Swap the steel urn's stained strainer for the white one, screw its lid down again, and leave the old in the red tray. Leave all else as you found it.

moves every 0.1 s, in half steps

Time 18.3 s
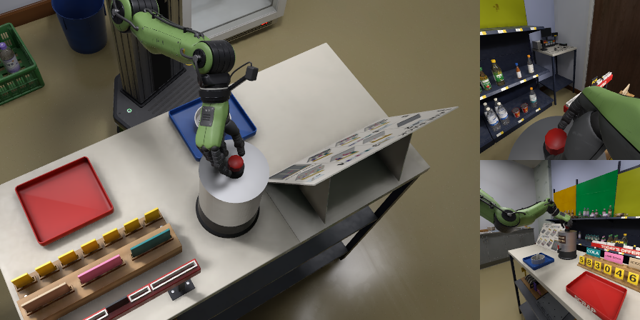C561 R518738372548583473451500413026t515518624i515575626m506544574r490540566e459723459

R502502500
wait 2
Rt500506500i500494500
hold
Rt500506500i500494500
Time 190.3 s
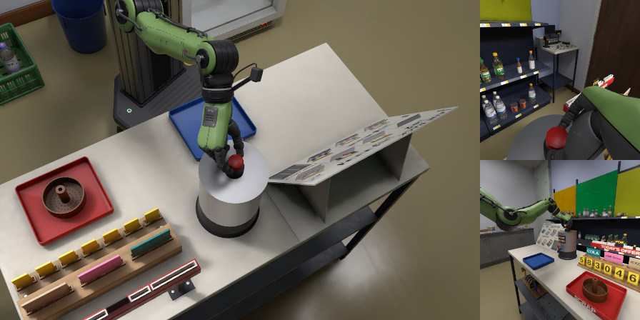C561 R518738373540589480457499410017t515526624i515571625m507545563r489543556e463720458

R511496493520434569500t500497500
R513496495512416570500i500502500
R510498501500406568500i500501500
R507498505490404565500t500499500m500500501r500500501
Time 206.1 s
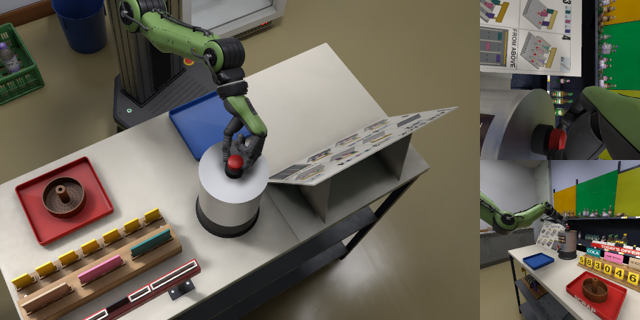C561 R519738373467569435589500455014t516527624i516568625m506543569r490540561e464725462

R499494492551564464500m500500497r500501497
R497494490554580452500
R495496491545590445500m500500497r500501497
R491496493535594442500
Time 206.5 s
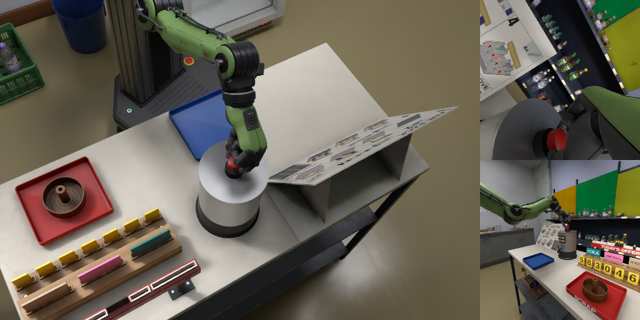C561 R519737372473595482553499415014t514527624i516568625m506543566r490542558e474714455

R488498497523598438500
R488500501512598435500t503515496m500501498r500501498
R487502505498594431500
R487504509488586428500
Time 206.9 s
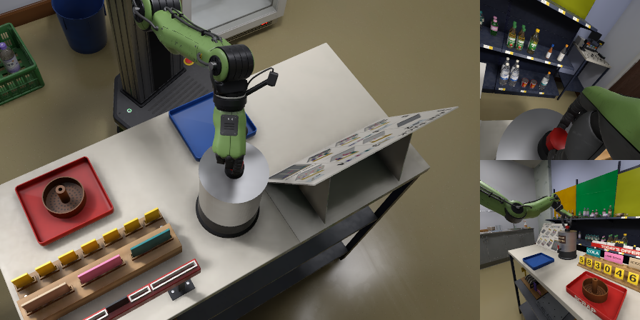C561 R519738372515599496485498401014t514527624i516568625m506544563r490543556e471714454

R489504511480568431500
R493504511477546439500
R495502507484522462500
R499500506
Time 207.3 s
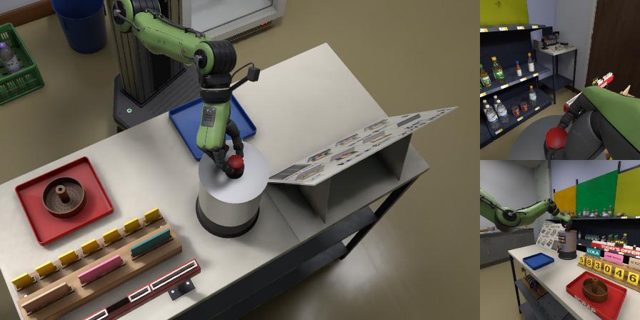C561 R518738372548584473451500413014t515527624i516568626m506544563r490543555e459723459

hold
hold
R502498502502498504500t503511497i501487496
R504498500505494511500t501504499i500495499
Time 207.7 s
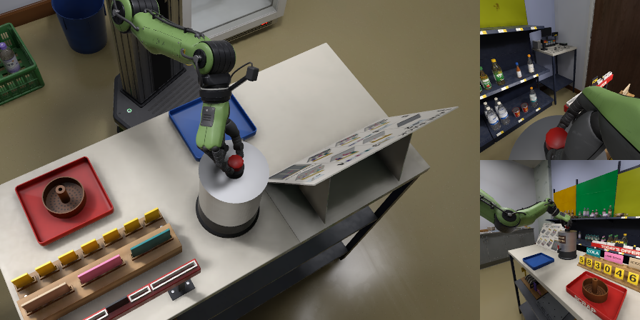C561 R518738372548584473451500413014t516527624i516568626m506544563r490543555e459723459

R508496499514478534500t500499500i500501500
R511496495524458557500t499498500i500502500
R513496495520434569500t499497500i500503500
R512496497512416570500t500496500i501503500
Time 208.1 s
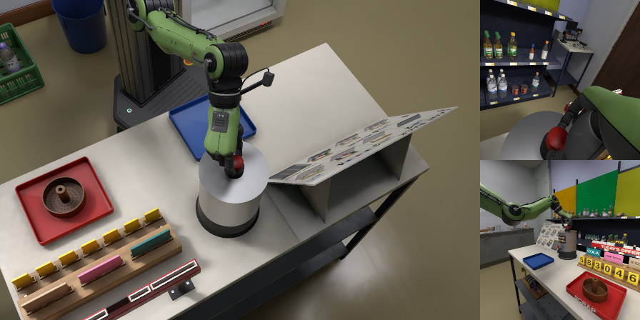C561 R519738372519598495479499402019t515525624i516572626m506544563r490543555e470715454

R510498501500408568500t500497500
R508498503491404563500
R505502507479404562500t500499500i499500500m500499504r500499504
R507504509467406559500t500499501m500499507r500499505
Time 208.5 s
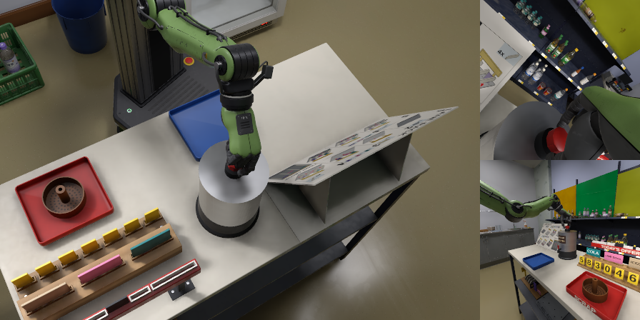C561 R519737373476596487546499411022t515522624i516573626m506544564r490542556e475713454

R505506511457414553500t500498501m500499507r500500506
R503504510452426545500m500500506r500499506
R499506510454440535500m500500504
R497506510461454526500r500499503
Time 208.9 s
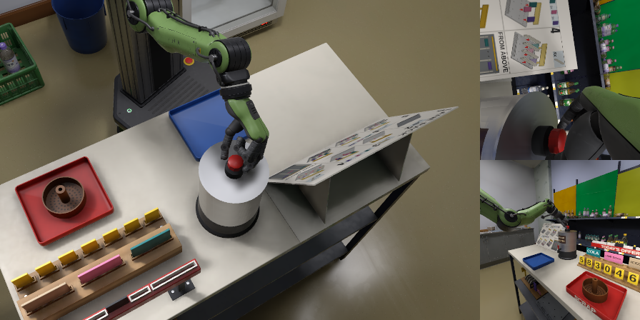C561 R519738373466573441586499450023t515520625i516573626m506543573r490541564e466724461

R499504506476474513500
Rm500500501
Rr500500501
hold
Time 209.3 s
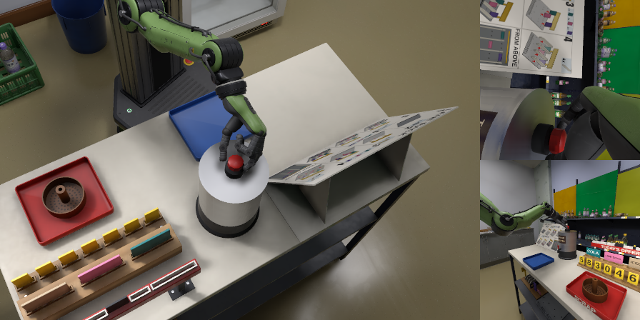C561 R519738373469564430592500460023t515520625i516573626m506543574r490541566e462727464

R500500500500500500500t500505500i500495500
Rt500506500
Rt500506500i500494500
Rt500502499i500497499
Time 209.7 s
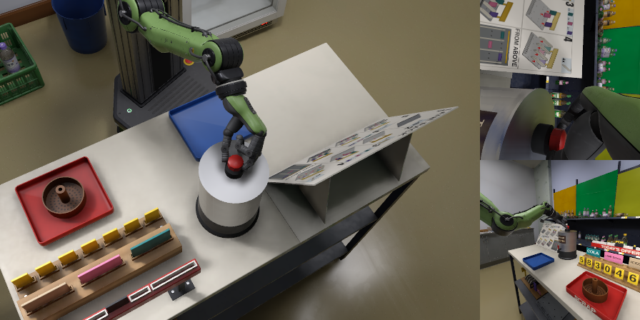C561 R519738373469564430592500460016t515525625i516570626m506543574r490541566e462727464

Rt500506498i500492498m500500499r500500499
Rt501513496i501486496m500500497r500500497
R500498500504504498500t501516495i502483495
R500496498519520490500t501515496m500500497r500500497
R501494494537542478500t501515496m500500497r500500497
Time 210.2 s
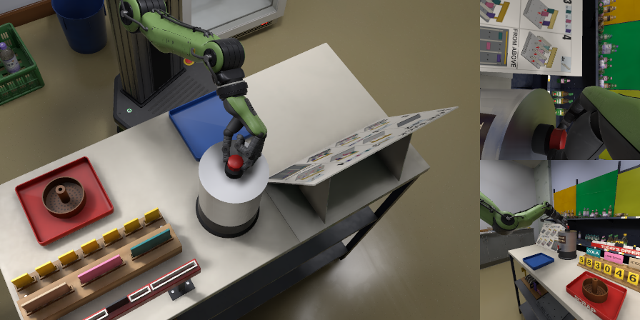C561 R519738373467569436589500455013t515527624i515568625m506543571r490541563e464725462

R499492490549564463500i502483495m500500497
R497492490552580452500m500500497r500500497
R495494491545588445500
R493496493533594441500m500500497r500501497
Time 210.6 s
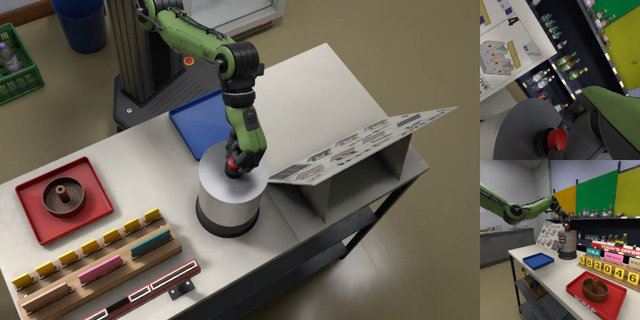C561 R519738372473595482552499415014t514527624i515568625m507543567r490541559e474714455

R488496497521596438500
R488498499511596437500t503515496m500500497r500501498
R488500503498594431500
R487502507486586428500
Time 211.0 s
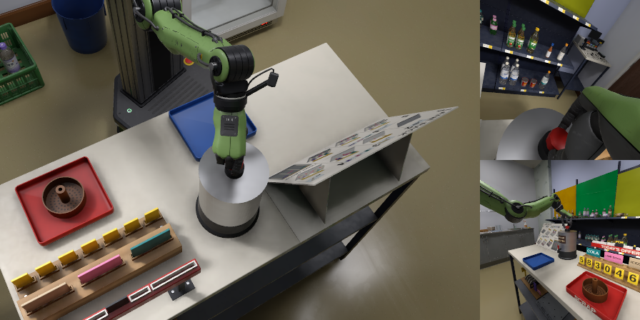C561 R519738372515599497484499401014t514527624i515568625m507543564r490542557e471714454

R489504509480566431500m500502499r500501499
R491504509477544441500
R495502507484522464500
hold
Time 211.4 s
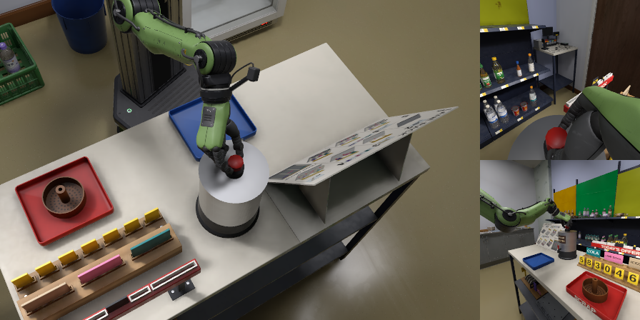C561 R518738372548584473451500413015t516527624i515568625m507545563r490543556e459723459

hold
R502498502500500500500
Rt500511497i502487497
R502498502502498504500t500504499i501496499
R504498500507494513500t500499500i500501500
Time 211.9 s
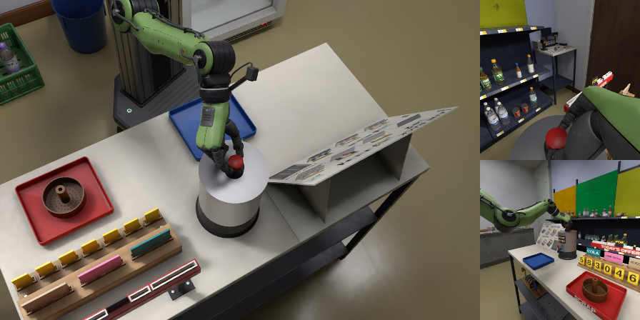C561 R518738372548584473451500413015t515527624i515568625m507545563r490543556e459723459

R508496497516478534500t500498500i500502500
R511496495522458557500t500497500i500503500
R513496495520434569500t500497500
R512496497512416570500i500502500
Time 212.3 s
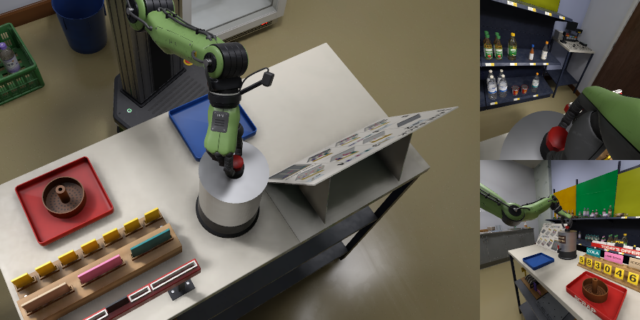C561 R519738372519598495478499402020t515524624i515572625m507545563r490543556e470715455

R510498501500408568500
R508500503491404563500
R505502507479404562500t500498500m500499504r500499503
R507502509467406559500m500498507r500499505
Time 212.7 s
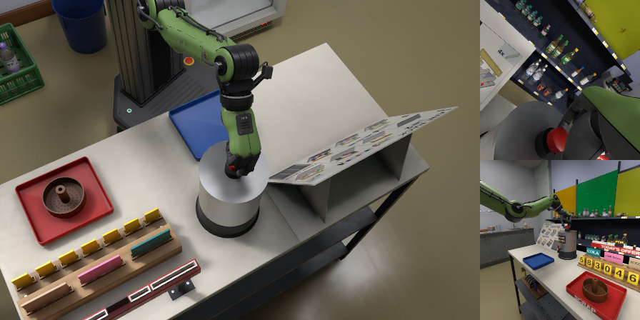C561 R519738373476596486546499411022t515522624i515573625m507545564r490543557e474713454

R505506511458414553500m500498507r500499505
R503506512452424545500m500500506r500499505
R499506510454440535500m500500504r500499505
R497504508461456526500r500499504
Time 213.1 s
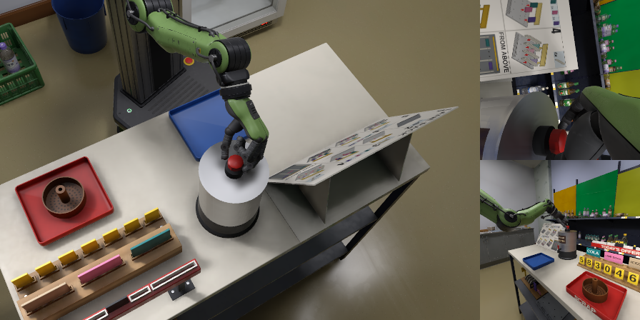C561 R519738373466573441586499450022t515521624i515573625m507543572r490541564e466724462

R500502504476476513500m500500502
hold
hold
R502502500500500500500
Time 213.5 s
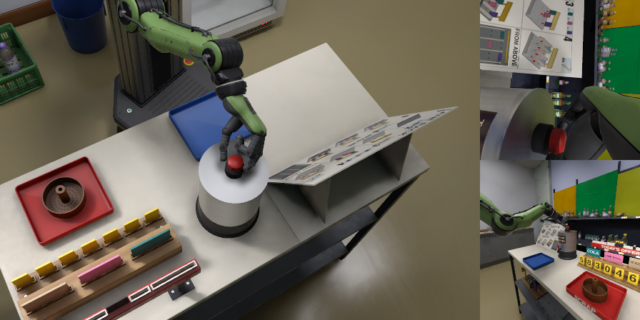C561 R519738373469564430591500460022t515521624i515573625m507543574r490540566e462727464

hold
hold
Rt500503500i500496500
Ri500495500
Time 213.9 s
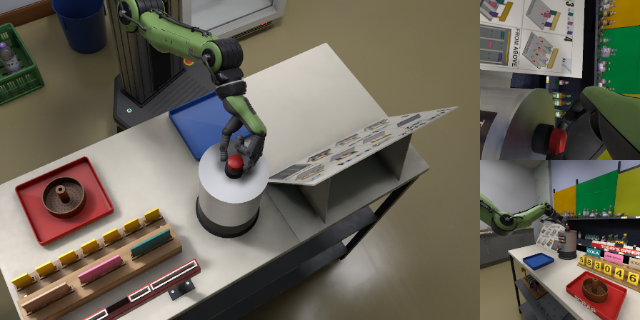C561 R519738373469564430592500460020t515522624i515572625m507543574r490540566e462727464

Rt500503500i500495500
Rt500503500i500495500
Ri501500500
Rt500503501
Rt500502500i501495499
Rt500508498i501487497m500500498r500500498
Rt501514496i502481495m500500497r500500497
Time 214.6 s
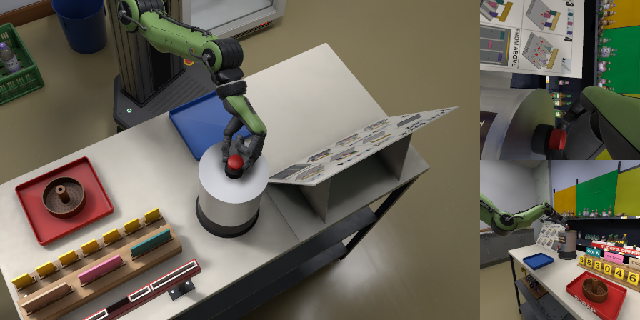C561 R519738373469564430592500460015t515526624i515569625m507543574r490540565e462727464

Rt501514496m500500497r500500497
R498498502504504498500t501515496i502482495m500500497r500500497
R498496498519520490500m500500497r500500497
R501494494537540478500m500500497
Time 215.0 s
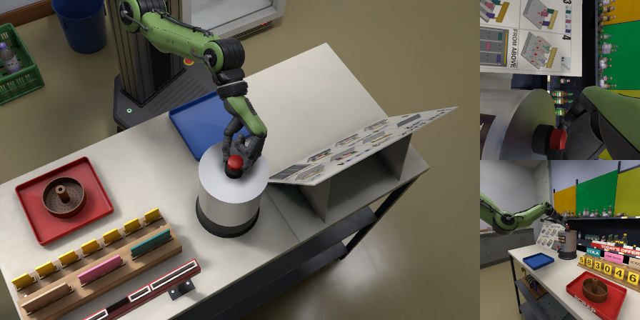C561 R519738373467569436589500455014t515527624i515568625m507543569r490540561e464725463

R499492490549564463500m500500497r500501497
R497492490552580452500
R493494491545590445500t502515496m500500497r500501497
R491496493535594442500
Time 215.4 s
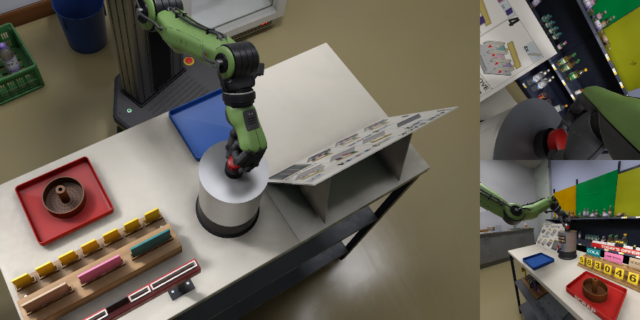C561 R519738372473595482552499415014t514527624i515568625m507543566r490541558e474714455

R488498497523596438500
R488500501511596437500t503514496m500501498r500501499
R487500505498594431500
R487502509488586428500
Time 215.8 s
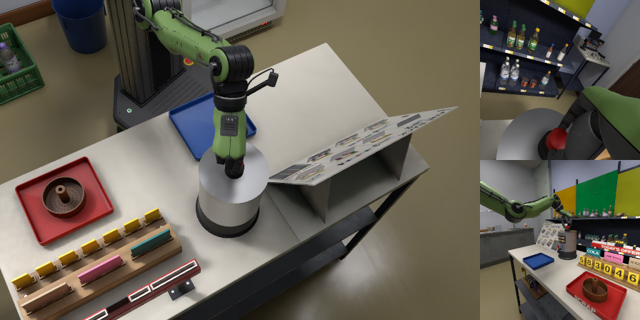C561 R519738372515599497484499401014t515527624i515568625m507544563r490542556e471714454

R489504511480566431500
R491504509477544441500
R495502507484522464500
R499500506494506485500
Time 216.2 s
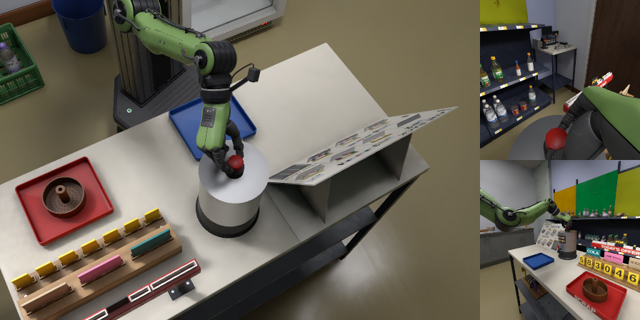C561 R518738372548584473450501413015t516526624i515567625m507544563r490543556e460723459

hold
hold
R502498504502496504500t501512497i502487496
R504498502505492513500t501504499i501495499
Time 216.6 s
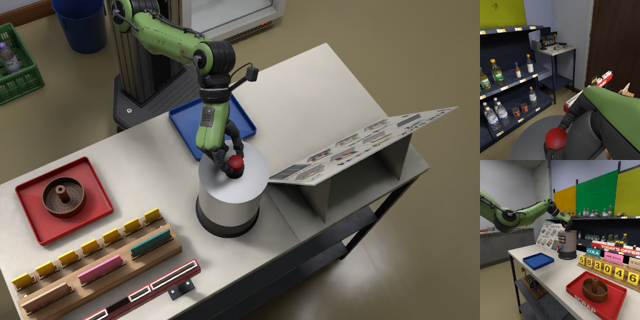C561 R518738372548584473450500413015t516526624i515567625m507544563r490543556e459723459

R508496499514476536500t500499500i500501500
R510494497524456557500t500498500i500502500
R513496495520434569500t499497500i500503500
R514498498512416570500t499496500i500503500
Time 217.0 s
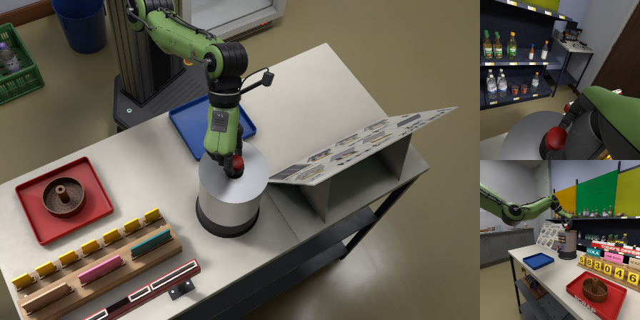C561 R518738372519598495478499402019t516524624i514571625m507544563r490543556e470715454

R512498501500406566500
R509498505491404563500
R507502507479404562500m500499503r500499503
R507504509467406559500t500499500m500500506r500499505
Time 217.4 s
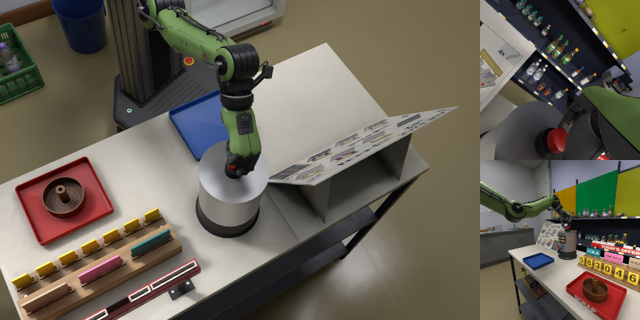C561 R519738373476596487546499411022t515521624i514573625m507544564r490542557e475713454

R503506510457414553500m500500506r500499505
R501506510452424545500m499500506r500499505
R499506510454440535500r500499504
R499504508461456526500m500499503r500499503
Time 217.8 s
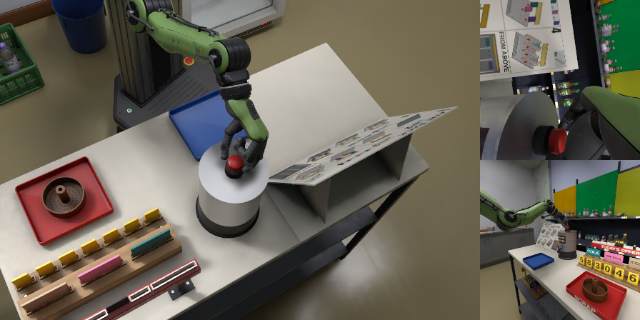C561 R519738373466573441586500450023t515521624i515573625m506543571r490541564e466724461

R500502504476476513500m500500502r500500502
R502502502m500500502
R502500500498498500500r500500501
R502500500500500500500
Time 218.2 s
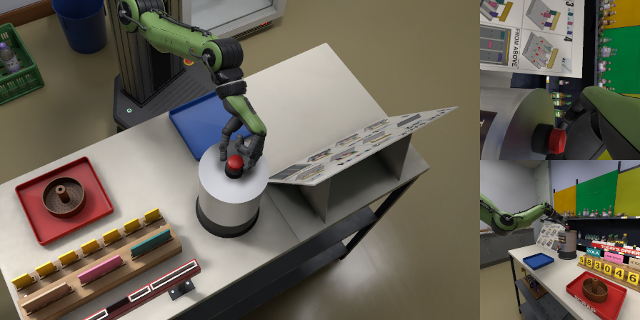C561 R519738373469564430592500460023t515521624i515573625m506543574r490540565e462727464

R500500502t499503501i500495500
Rt499504501i500494500
Rt500504500i501494500
Rt500506500i500499500
